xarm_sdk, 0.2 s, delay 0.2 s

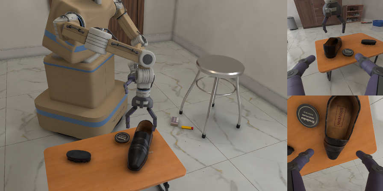R 553 -448 384, 5 -23 -97, 98 20 0, 96, tips 0 -57 146, 0 56 147. L 445 -196 406, 37 -90 -24, -92 -38 0, 90, tips 0 54 146, 0 -53 146. Camera 822 -1310 1089, -25 82 -51, 95 31 4
right.set_servo_cartesian([553.4, -448.2, 383.6, -180.0, 13.7, 101.3])
right.set_gripper_position(650)
right.move_thumb(0.0, -56.7, 146.2)
right.move_index(0.0, 56.4, 147.0)
left.set_servo_cartesian([445.0, -196.5, 405.7, -179.6, -76.0, -67.8])
left.set_gripper_position(610)
left.move_thumb(0.0, 53.6, 145.9)
left.move_index(0.0, -53.4, 146.3)

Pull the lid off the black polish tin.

right.set_servo_cartesian([523.9, -438.5, 374.2, -179.1, 13.1, 118.8])
right.set_gripper_position(549)
right.move_thumb(0.0, -49.4, 146.4)
right.move_index(0.0, 43.1, 147.3)
left.set_servo_cartesian([403.4, -214.4, 371.1, -179.9, -75.2, -71.1])
left.set_gripper_position(607)
left.move_thumb(0.0, 53.9, 145.9)
left.move_index(0.0, -53.1, 146.3)
